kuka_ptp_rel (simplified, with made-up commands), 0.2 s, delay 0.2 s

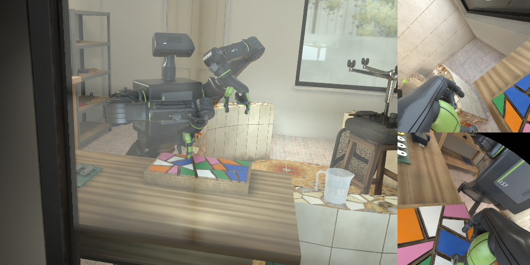R joints 96 32 -90 94 131 -107 -108, 367 -128 83, 0 0 -100, -100 5 0, 29, tips 15 16 124, 15 77 126, 7 43 73, -10 42 63, -22 40 57. L joints 141 18 -107 105 104 -100 117, 416 80 244, 1 1 -100, -74 -67 -1, 40, tips 15 -9 124, 15 -84 125, 6 -43 74, -10 -40 66, -21 -40 59. Torso joints 322. Base. Camera 1501 -879 559, -78 56 -28, 57 82 5

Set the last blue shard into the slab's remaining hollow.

R: PTP_REL {A1 2.71, A2 4.69, A3 -0.07, A4 1.32, A5 2.95, A6 2.06, A7 5.25}
R: GRIP(68.3)
R: SET_thumb({thumb_x 0.0, thumb_y -9.5, thumb_z -1.0})
R: SET_index({index_x -0.1, index_y 9.7, index_z -1.7})
R: SET_ring({ring_x 0.0, ring_y -1.0, ring_z 0.8})
R: SET_little({little_x 0.8, little_y -1.1, little_z 0.7})
L: GRIP(40.6)
